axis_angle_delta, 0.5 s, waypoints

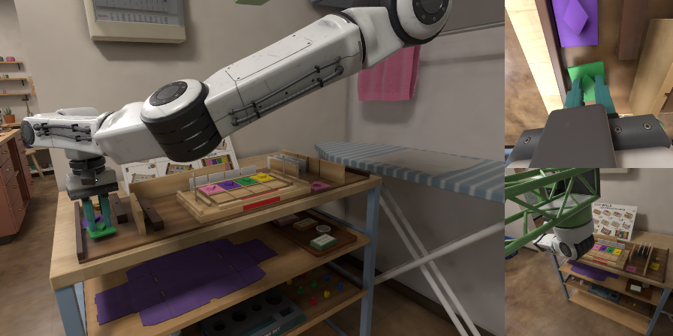R 690 494 880, 0 1 -100, 23 -97 -1, 21. Base. Camera -27 426 1162, 88 -40 -26, -43 -90 -5

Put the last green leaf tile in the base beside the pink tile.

position: -0.3 -7.6 8.0; rotation: -0.25 -0.21 0.94 1.4; gripper: 0.0
base: 0.0 0.0 0.0
